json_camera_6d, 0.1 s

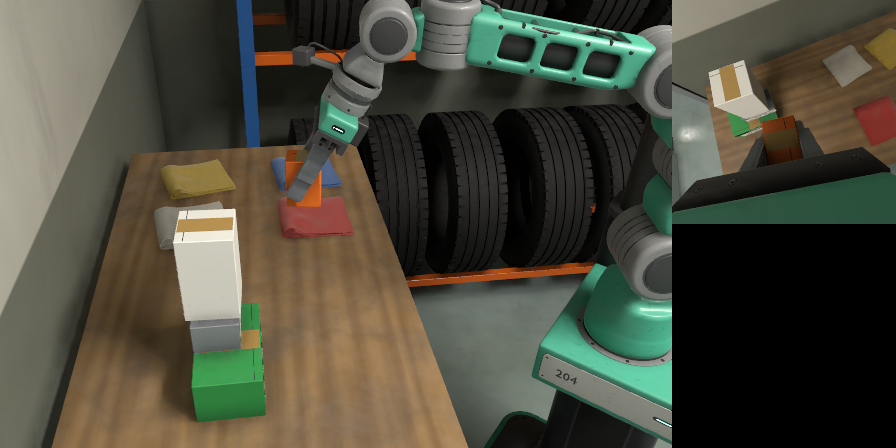R -57 -60 937, -47 73 50, 2 -55 83, 39. Camera 750, 1 -83 -55
{"arm": {"position": [-0.057, -0.060, 0.937], "rotation": [-0.883, -0.398, -0.249, 0.015, -0.555, 0.832], "gripper": 0.039}}

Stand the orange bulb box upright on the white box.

{"arm": {"position": [-0.099, -0.067, 0.898], "rotation": [-0.878, -0.379, -0.291, -0.037, -0.554, 0.832], "gripper": 0.000}}
